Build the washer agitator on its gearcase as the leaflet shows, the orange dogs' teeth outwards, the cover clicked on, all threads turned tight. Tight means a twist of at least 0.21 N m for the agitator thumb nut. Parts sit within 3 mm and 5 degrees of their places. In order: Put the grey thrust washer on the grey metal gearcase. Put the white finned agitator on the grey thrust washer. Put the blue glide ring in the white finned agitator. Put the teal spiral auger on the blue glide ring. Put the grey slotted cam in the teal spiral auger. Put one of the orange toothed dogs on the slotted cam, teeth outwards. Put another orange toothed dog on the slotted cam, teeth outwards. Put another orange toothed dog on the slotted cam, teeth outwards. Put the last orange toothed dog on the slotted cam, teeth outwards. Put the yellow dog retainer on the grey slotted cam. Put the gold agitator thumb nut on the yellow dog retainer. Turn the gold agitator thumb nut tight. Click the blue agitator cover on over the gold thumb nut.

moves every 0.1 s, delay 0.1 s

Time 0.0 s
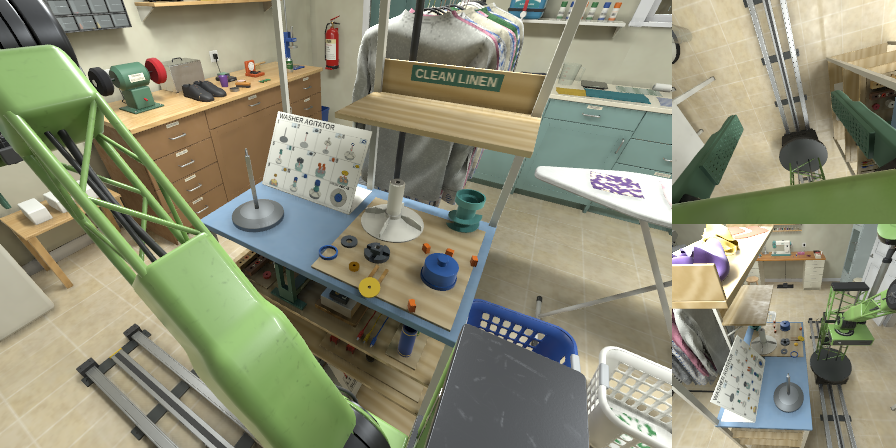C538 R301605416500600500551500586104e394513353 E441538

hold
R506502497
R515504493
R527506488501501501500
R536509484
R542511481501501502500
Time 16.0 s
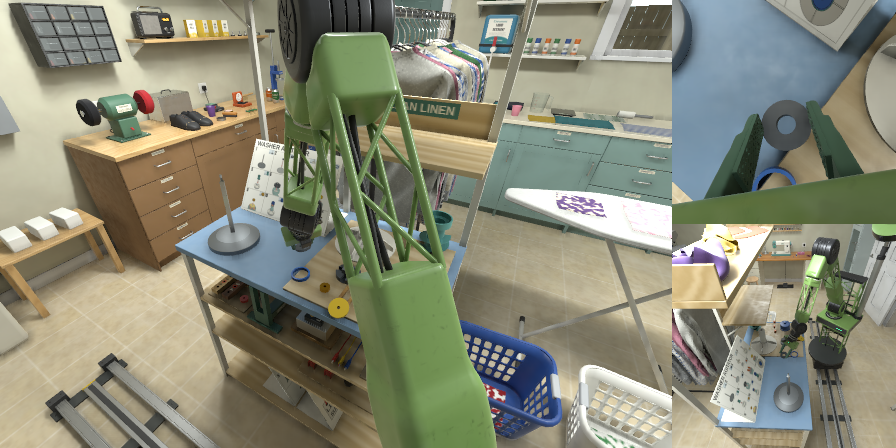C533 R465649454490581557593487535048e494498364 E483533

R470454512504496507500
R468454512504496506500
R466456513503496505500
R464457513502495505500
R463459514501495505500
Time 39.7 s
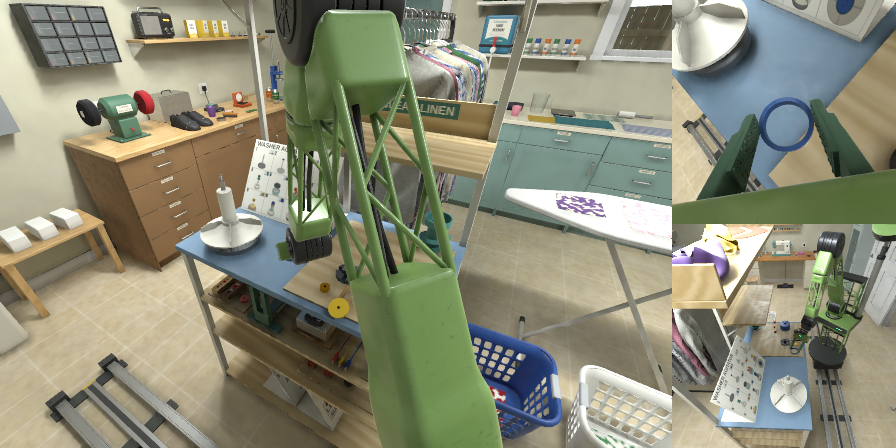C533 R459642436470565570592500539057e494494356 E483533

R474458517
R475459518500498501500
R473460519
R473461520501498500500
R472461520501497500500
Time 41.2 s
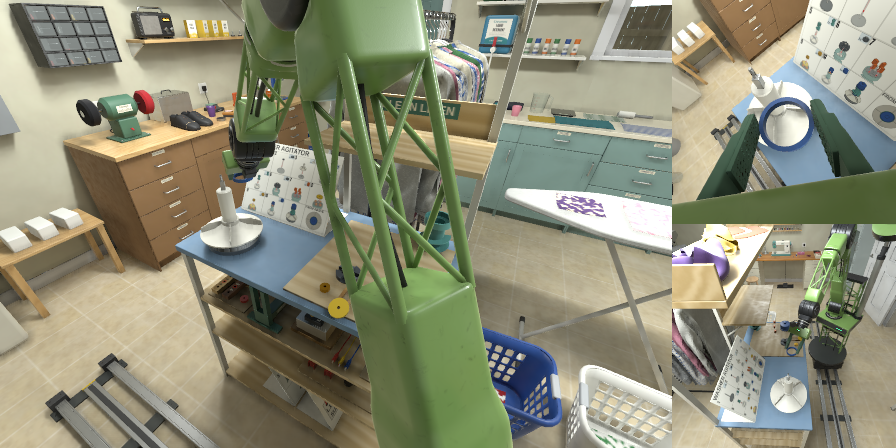C533 R423593462463565566587501548057e494484338 E483533

R496496504
R496495504
R495495504
R495495504
R496495503
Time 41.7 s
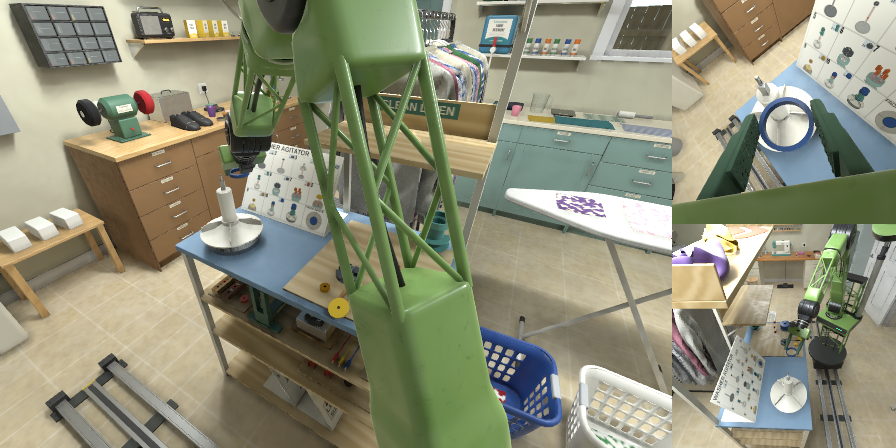C533 R421590464462565566587501549057e493485339 E483533

R496495503500500499500
R495495504
R489493508500500500500
R477487517500498500500
R467490526500497500500
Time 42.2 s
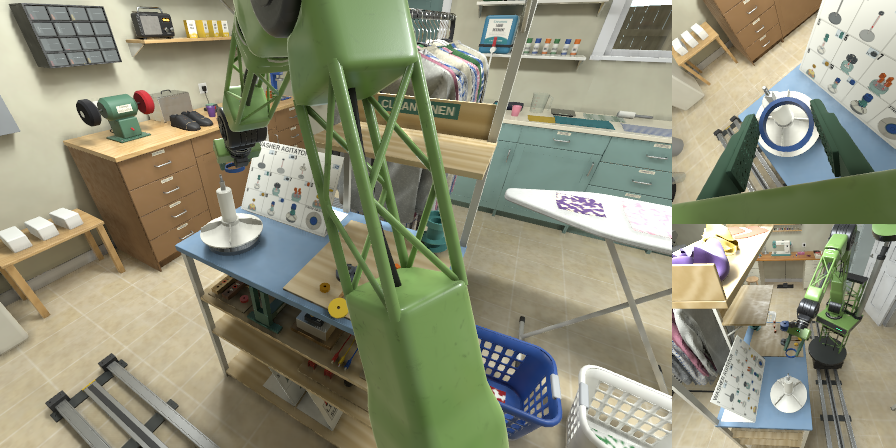C533 R414585469461565565586501551057e490487341 E483533

R463505529500497500500
R467519525501498500500
R478530517
R488535508
R496534503
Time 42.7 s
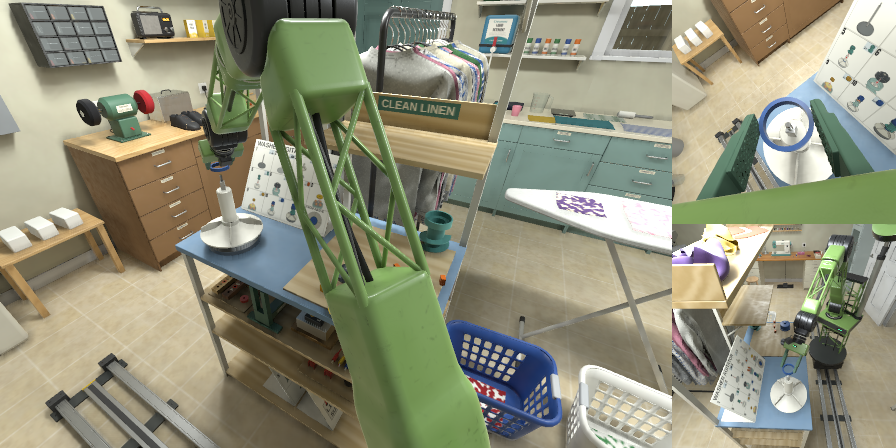C533 R401594480460566564585500553057e480496353 E483533

R499528500
R500521500
R500516500
R501514500
R500510500
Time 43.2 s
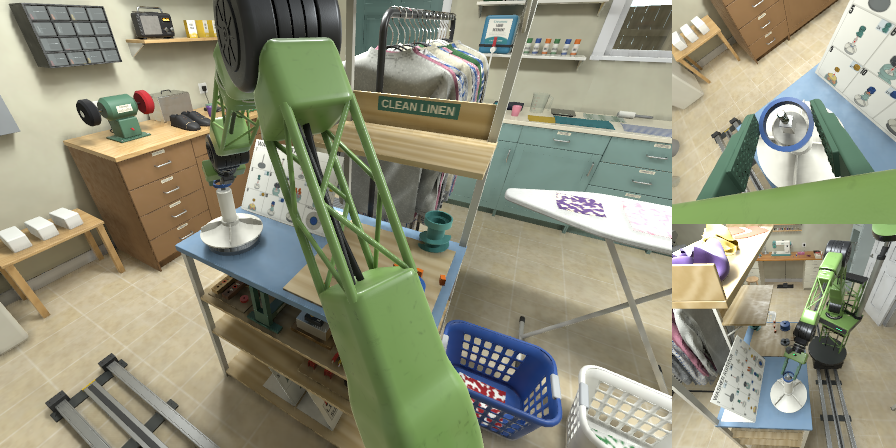C533 R400607480460565564585500553057e476501358 E483533

R500505500
hold
hold
hold
R500506500
R500513500
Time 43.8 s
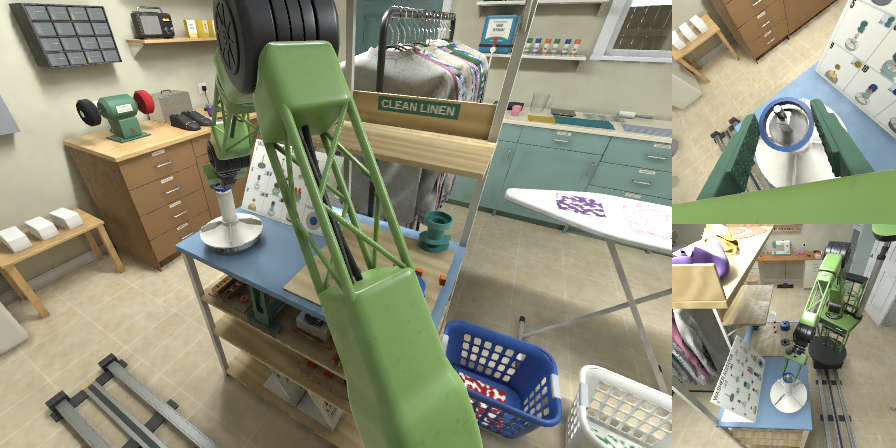C533 R400609480460565564585500553057e476502360 E483533

R500522500
R500528500
R500536500
R500539499
R500539499
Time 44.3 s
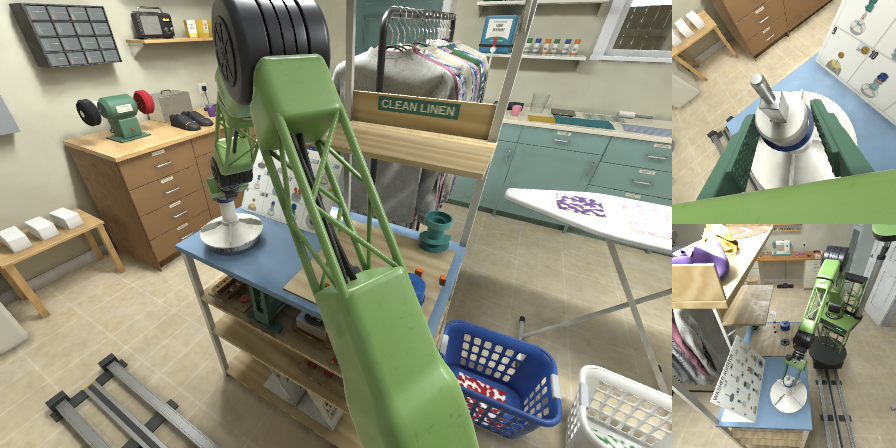C533 R400622480460565564585500553057e472507365 E483533

R501536499
R501526499
R500517499
R500509499
hold
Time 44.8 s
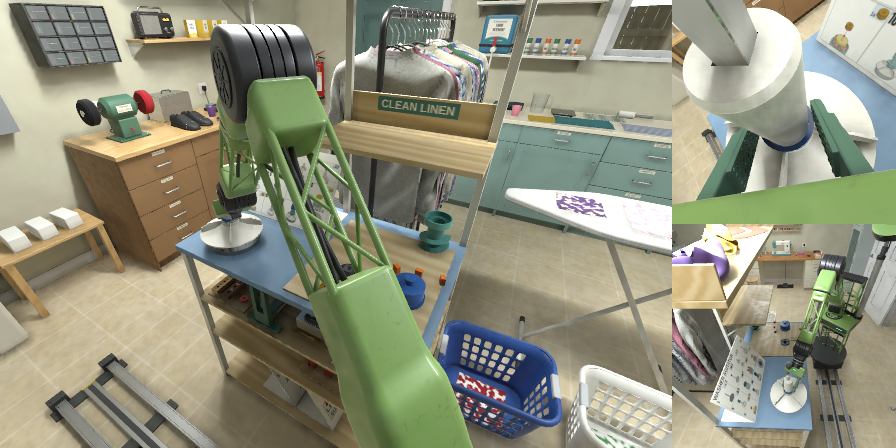C533 R400639480460565564585500553057e468514372 E483533

R501501499
hold
hold
R500500500500500500500
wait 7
R500500500500500500511
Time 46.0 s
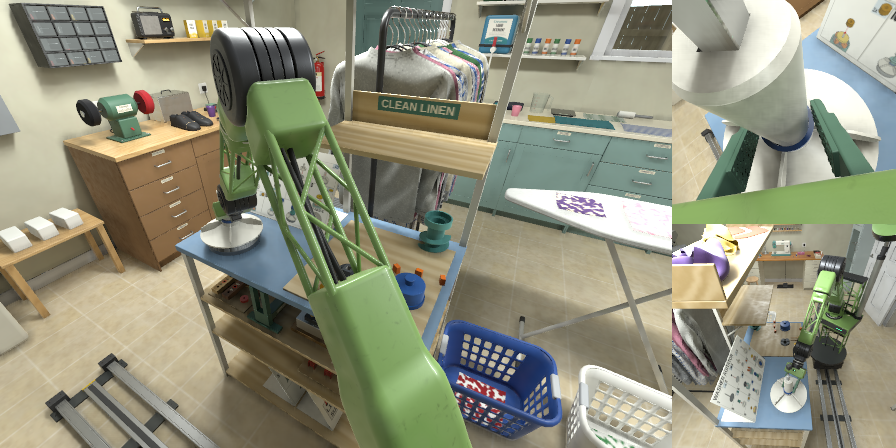C533 R400640480460565564585500553057e468515372 E483533

hold
hold
hold
R501499499
R505495492
R509491486
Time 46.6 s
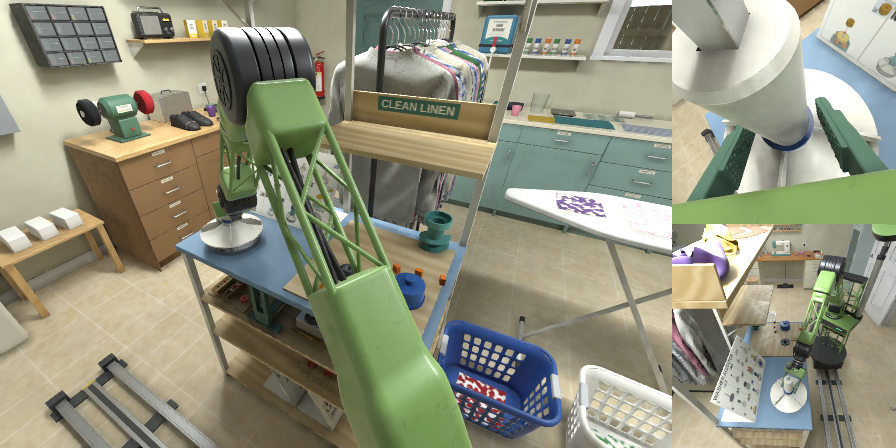C533 R400640480460565564585500553068e468514372 E483533

R512489481
R514489477
R518491471
R521493466
R524497463
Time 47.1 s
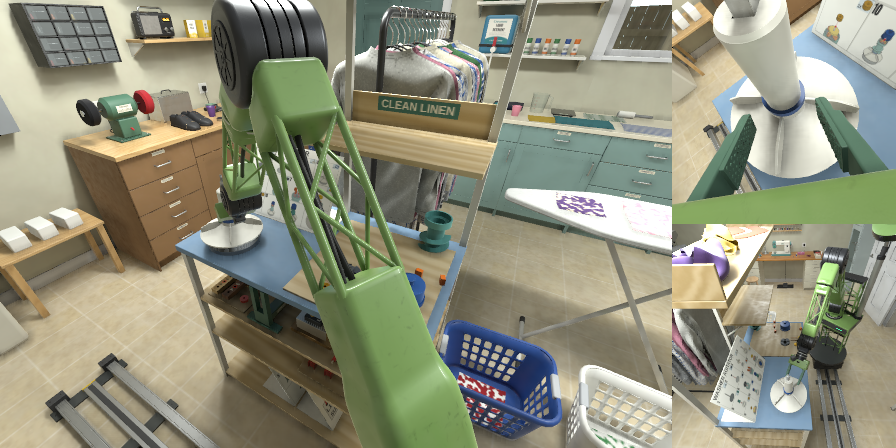C533 R407634469459565565585500553068e473506364 E483533

R524499463
R520500469
R514501477
R508501487
R503501495
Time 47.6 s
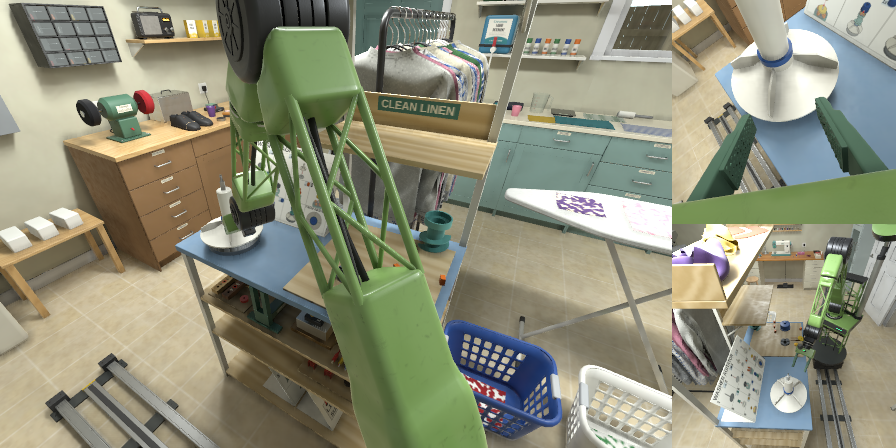C533 R418634451459565565585500553068e479497355 E483533

hold
hold
hold
B500500495
B500500483
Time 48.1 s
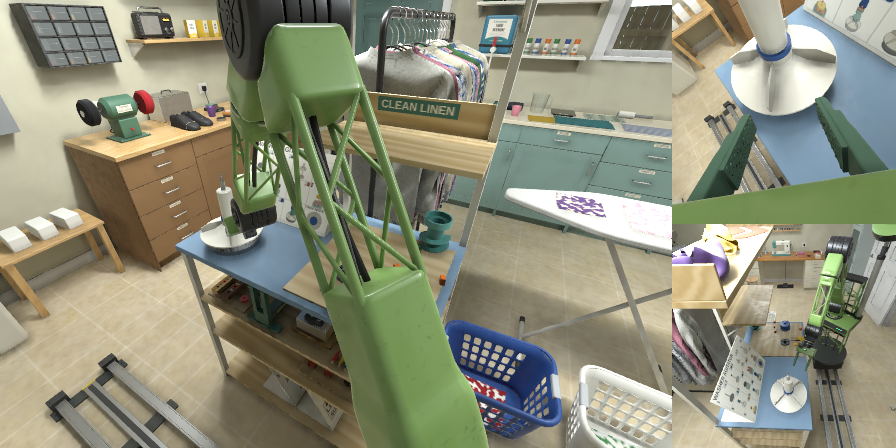C533 R419634450460565564585500553068e479497354 E483533

B500500468
B500500453
B500500442
B500500435
B500500432
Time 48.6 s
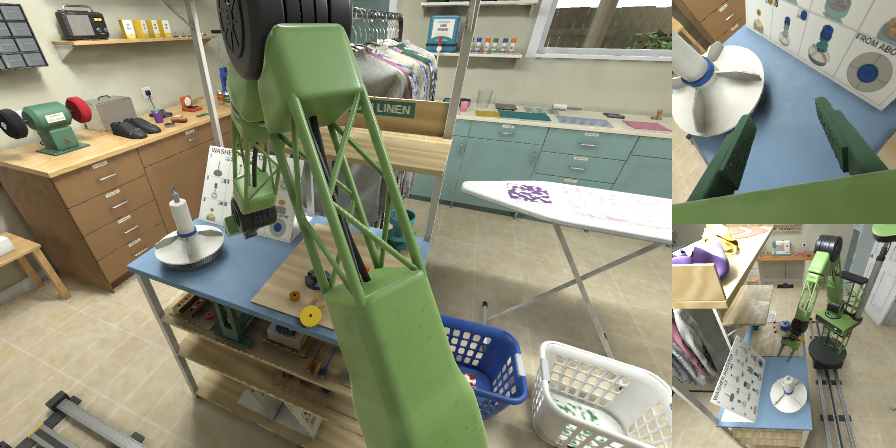C533 R419634450459565564585500553068e477497353 E483533

B500500434
B500500441
B500500451
B500500464
B500500480
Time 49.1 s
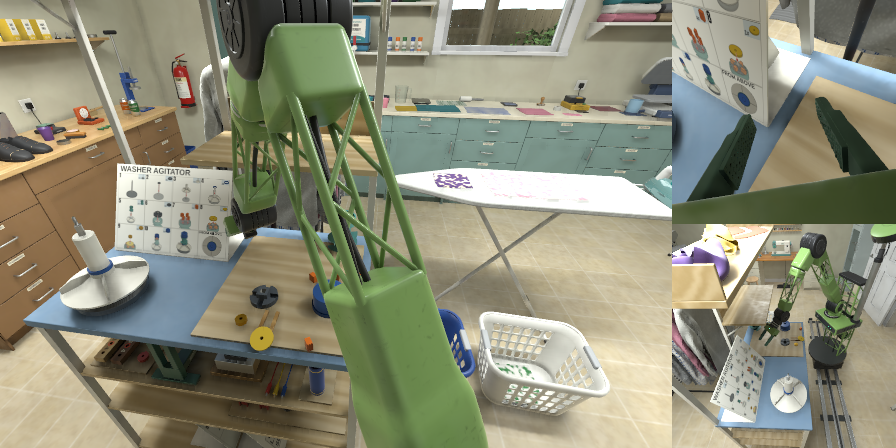C533 R419634449459565564585501553068e478497353 E483533

hold
hold
hold
hold
hold
R508498494
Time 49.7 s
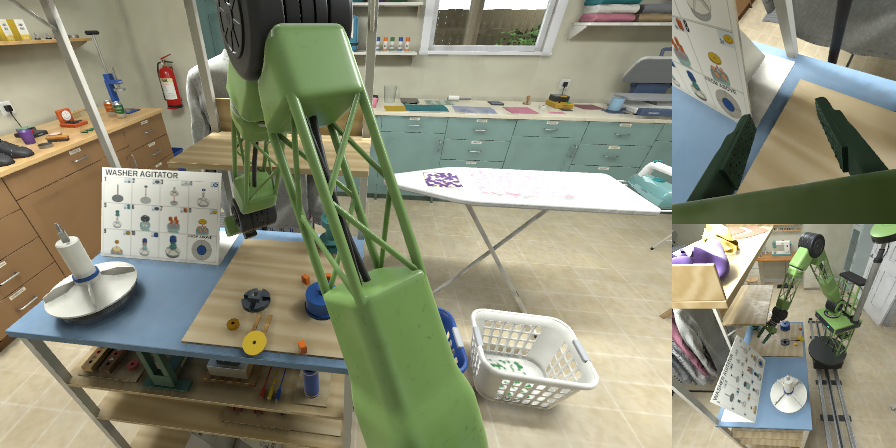C533 R419634450459565564585500553068e479497354 E483533

R517497487501499501505
R528494481502497502500
R535493478502497502506
R541491478502497502500
R543492481502496502504
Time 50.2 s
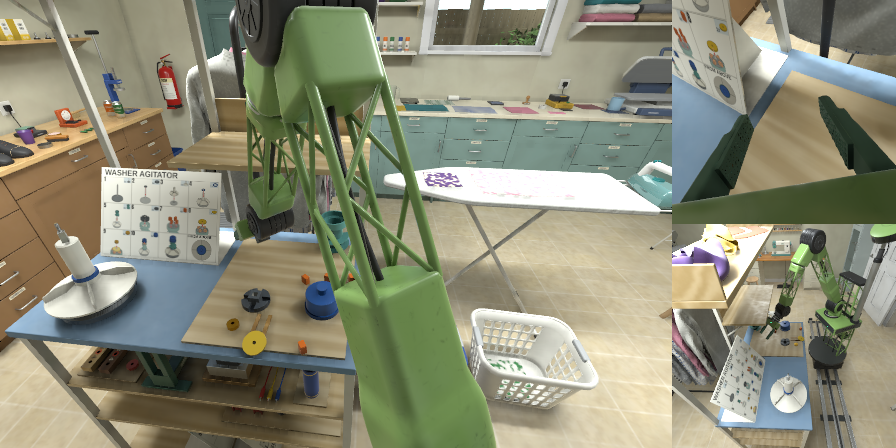C533 R431632442456562565583501556076e487492350 E483533

R545493487502496502500
R546492491503495502505
R547492496503494503500
R547492502503494503503
R547493507504495503500
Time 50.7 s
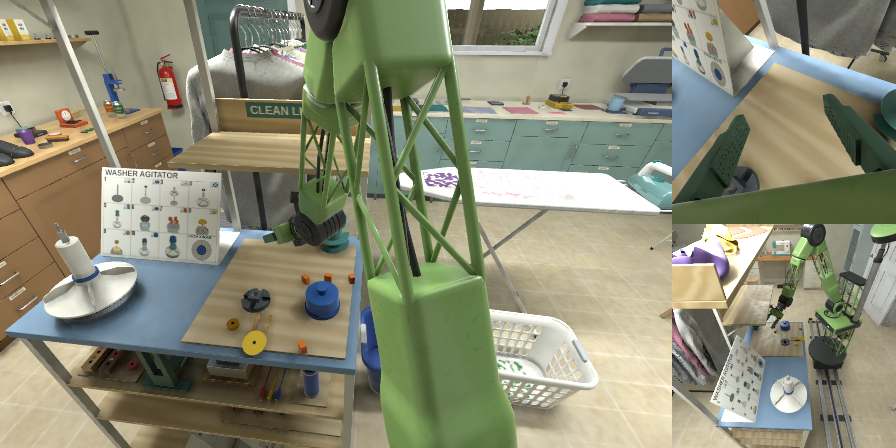C533 R458626435447556563577501564087e509486348 E483533

R546493511504495503505
R545493516503494503500
R543493519503494503505
R540493525504494503500
R536493530504495504503
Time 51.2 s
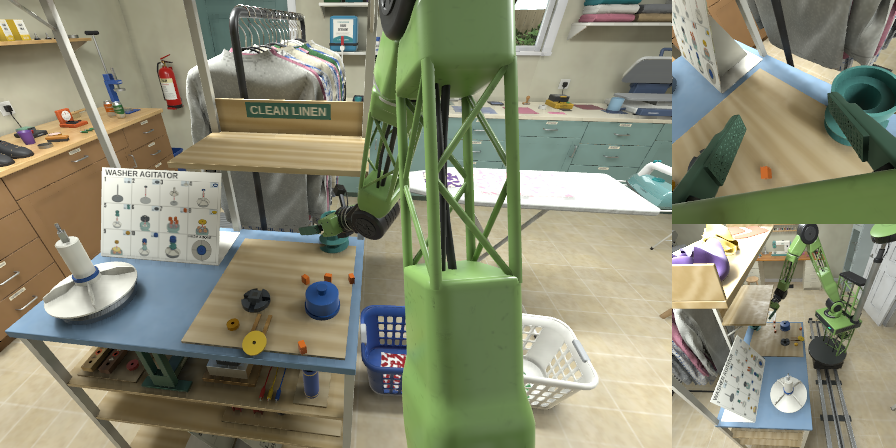C533 R483622443437549560569501572098e528488355 E483533

R528493536503496503500
R519495540502497502500
R509496537502498501500
R502498529502498501500
R499498516
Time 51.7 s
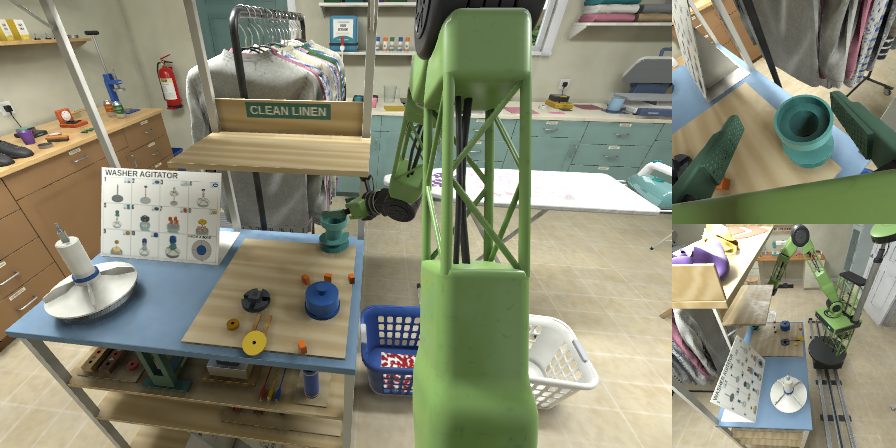C533 R494620461431544558564500577102e535493364 E483533

R500499507
hold
hold
hold
hold
R496508503
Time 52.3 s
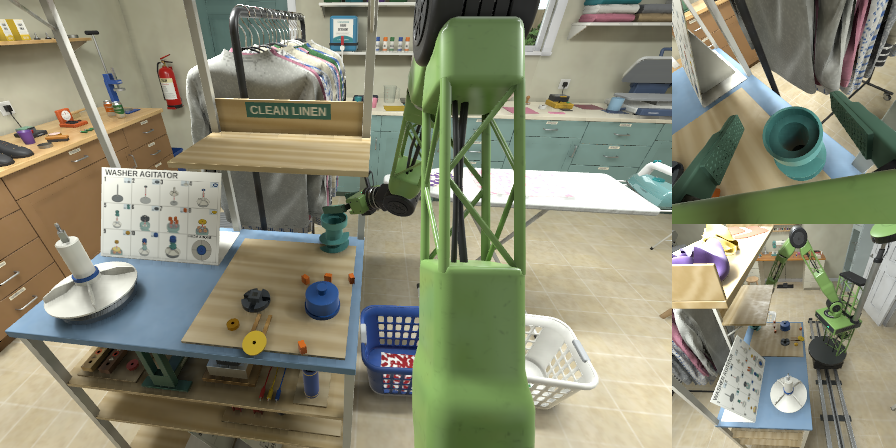C533 R494619465430542558564500577102e536495366 E483533

R492517505
R490524508
R490525507
R493526505
R496523502
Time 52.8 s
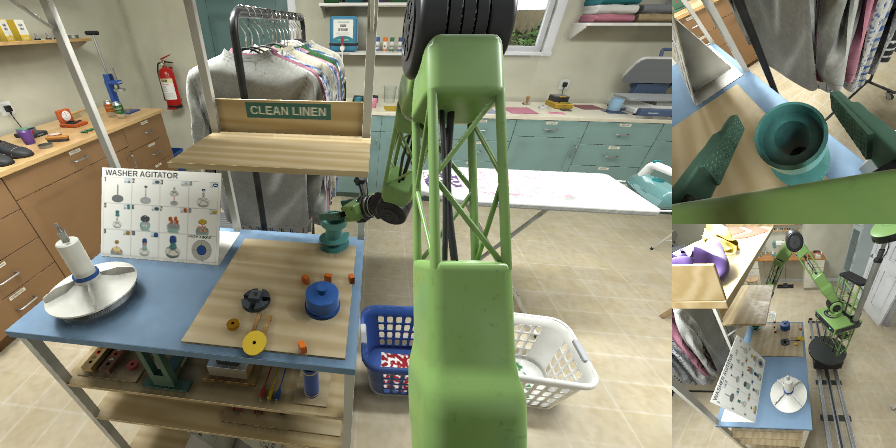C533 R490628468430542558564500577102e533501375 E483533

R499518501
R500515500
R501508500
R500502500
hold
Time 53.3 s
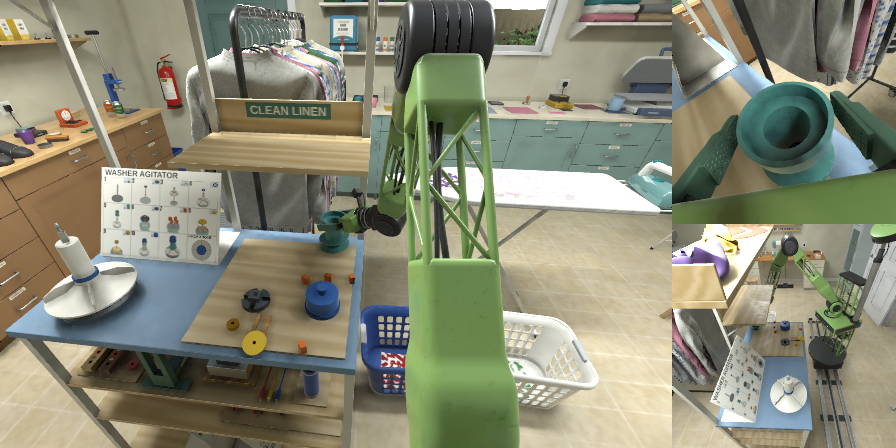C533 R489638469430542558564500577102e533507382 E483533

R500500500500500500460
R500500500500500500460
R500500500500500500460
R500500500500500500460
R500500500500500500490
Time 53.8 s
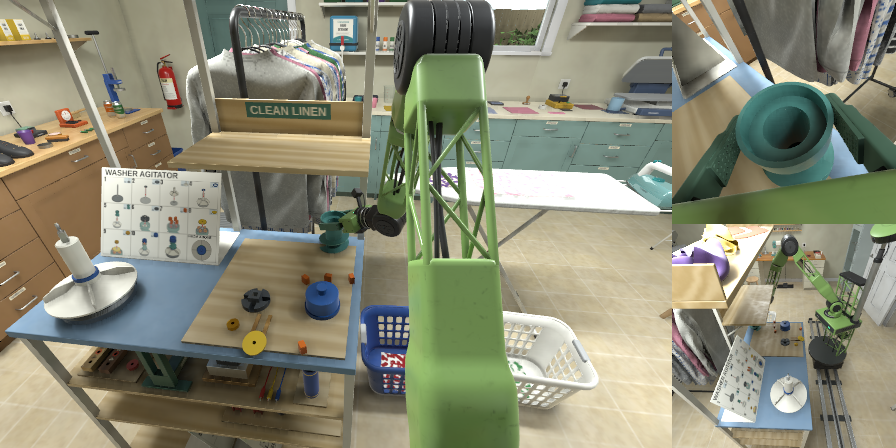C533 R489638469430542558564500577089e533507382 E483533

R500500500500500500490
R500500500500500500490
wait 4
R500490499
R500480496
R501473482500501500500
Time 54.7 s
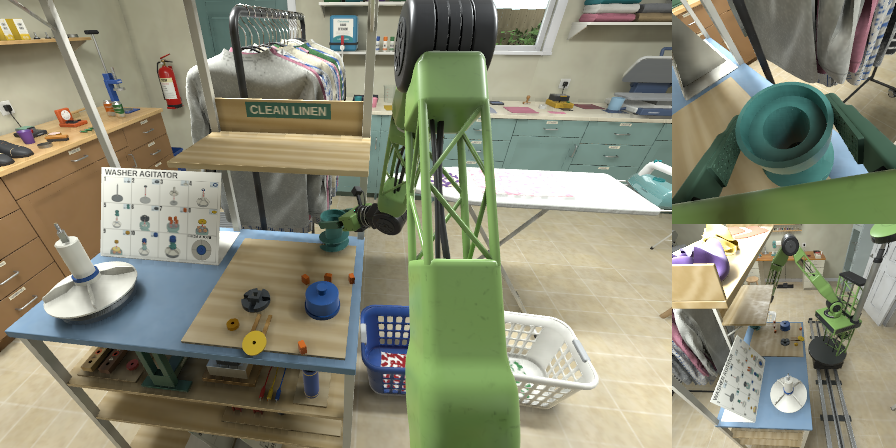C533 R489635468430542558564500577089e533506381 E483533

R501473468500502500500
R497473460500503500500
R491476459500503500500
R481478461500503500500
R473479464500504500500
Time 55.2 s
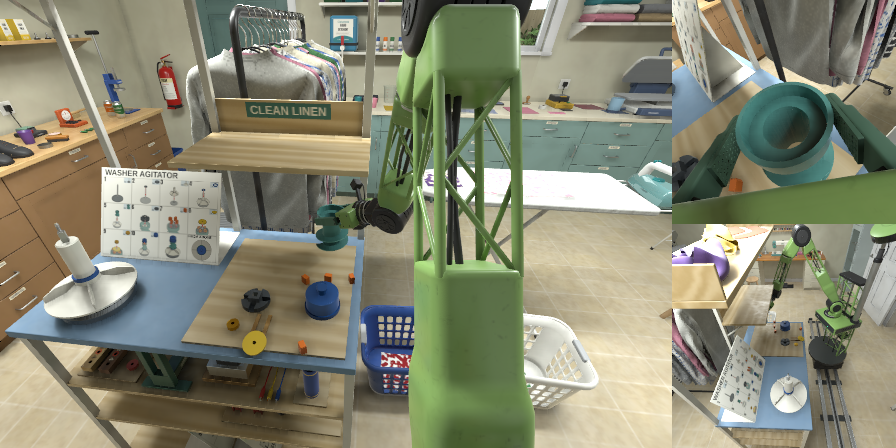C533 R487621450433542561568500574089e531492362 E483533

R466483469500505500500
R461486475500506500500
R457488480500505500500
R454491483500505500500
R453492486500505501500
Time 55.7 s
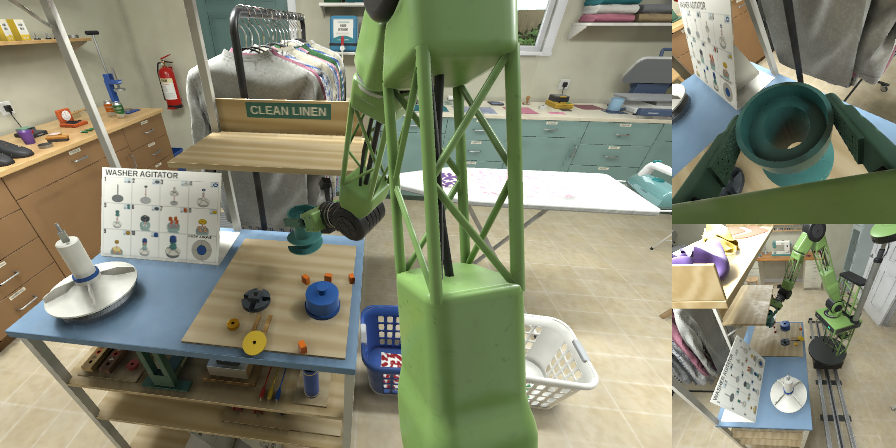C533 R463612435441542568575500566089e514482341 E483533

R452493487500504500500
R453492488500504500500
R453492488500505500500
R453491486500504500500
R455491486500503500500
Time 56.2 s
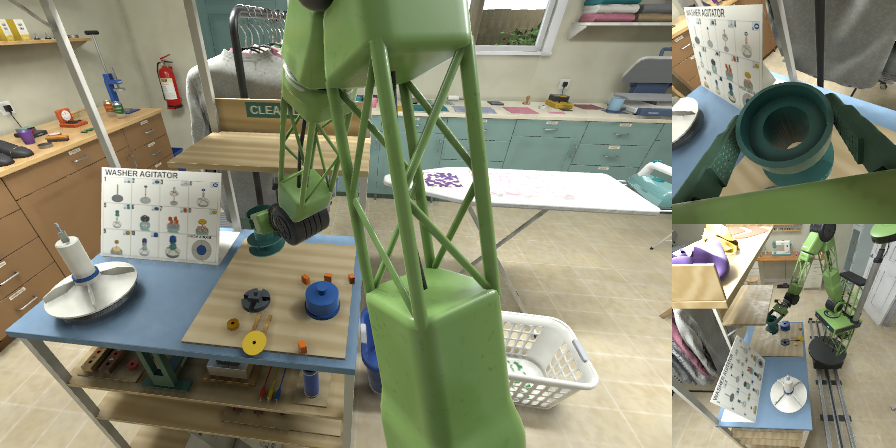C533 R440608428446542573580500559089e501481333 E483533

R462492488
R471493490
R484495493
R494497497
R499499500
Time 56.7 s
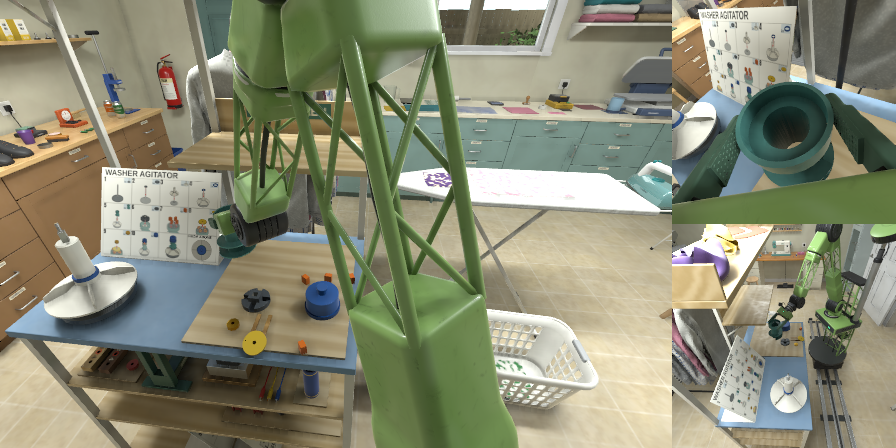C533 R424605423448542574582500558089e492480326 E483533

hold
hold
B500500504
B500500516
B500500533
B500500548
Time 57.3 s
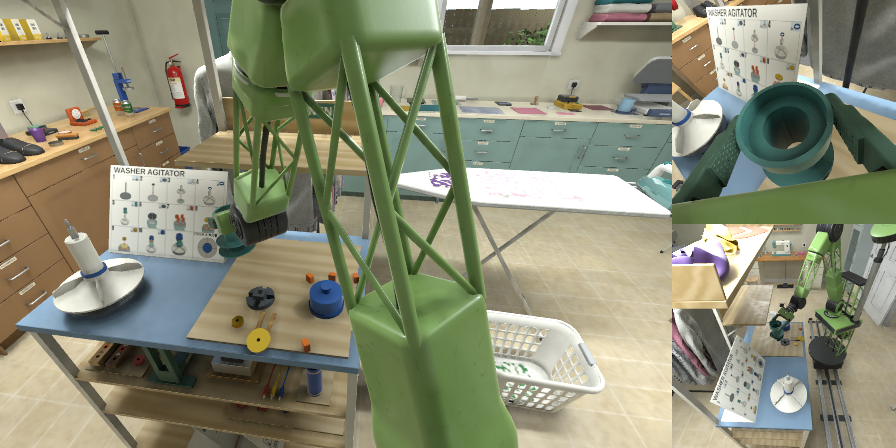C533 R424605423448542574581500558089e493480327 E483533

B500500559
B500500564
B500500565
B500500560
B500500551
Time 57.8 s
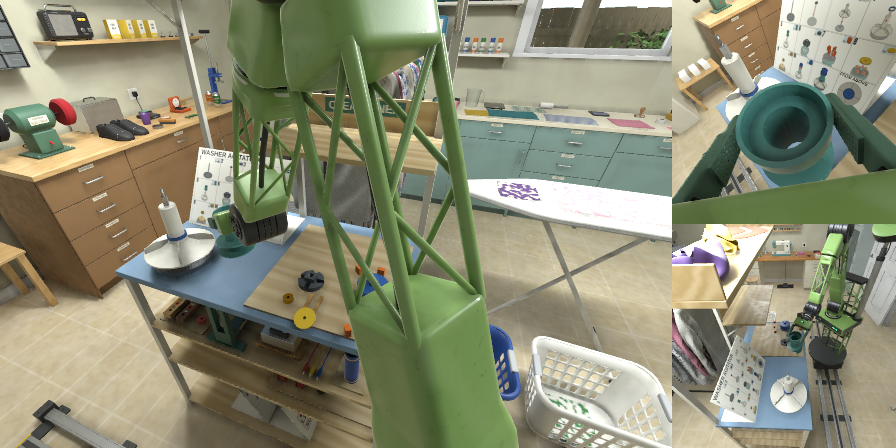C533 R424605423448542574582500558089e494480327 E483533

B500500538
B500500521
hold
hold
R496492507 B500500500
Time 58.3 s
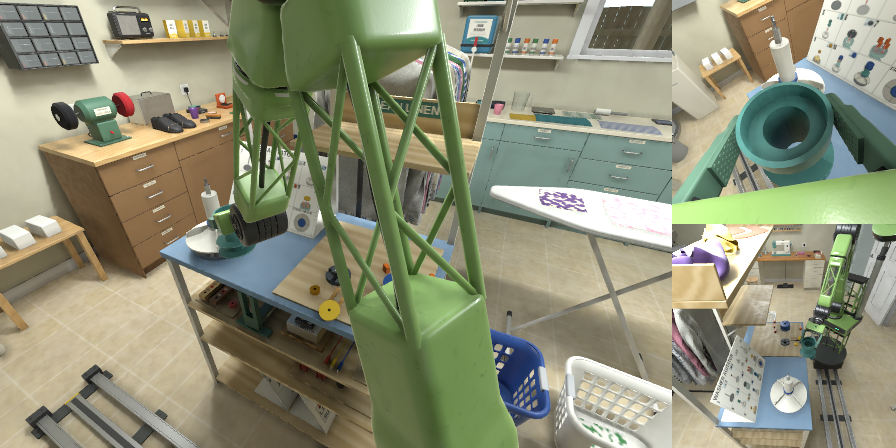C533 R424605423448542574582500558089e492480326 E483533

R491483515
R486473522
R483466528
R481463530
R480462530
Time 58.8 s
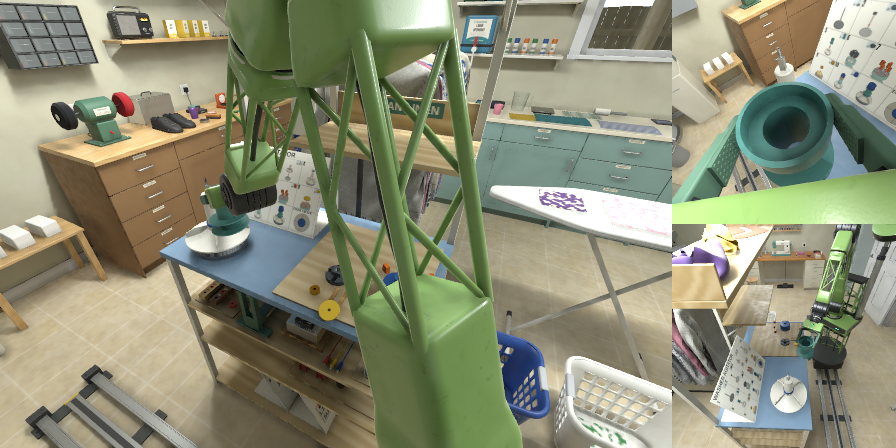C533 R417592434448543574582500558089e494479324 E483533

R480461530
R480461531
R479463532
R478465532
R477469534501501501500
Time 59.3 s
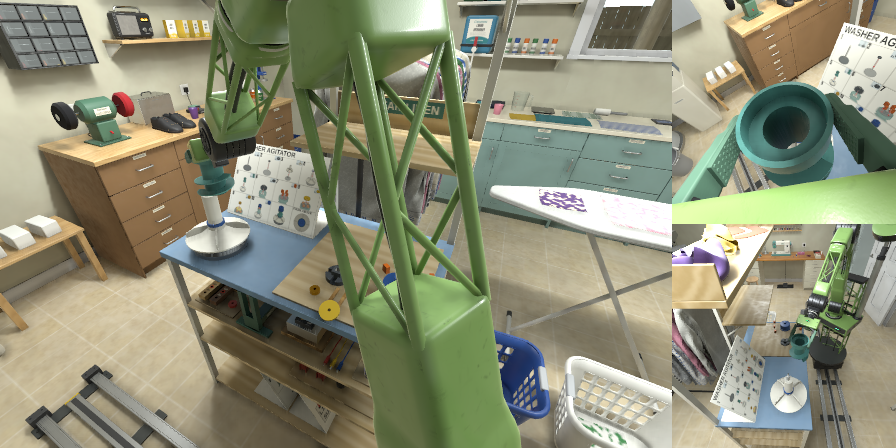C533 R405571452448543574582500558089e494479326 E483533

R475474537
R473488538
R473505537
R478522528
R486533517
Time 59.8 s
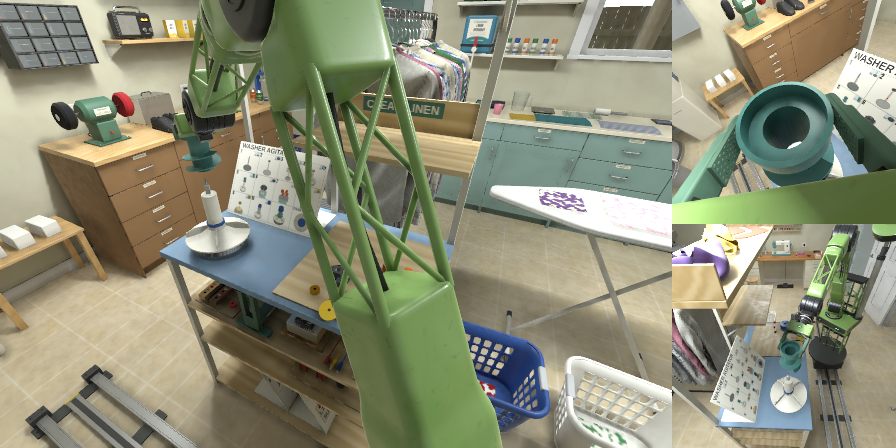C533 R391565472448542574582500557089e485487338 E483533

R494534508
R498532503
R500528499
R500525499
R500516500
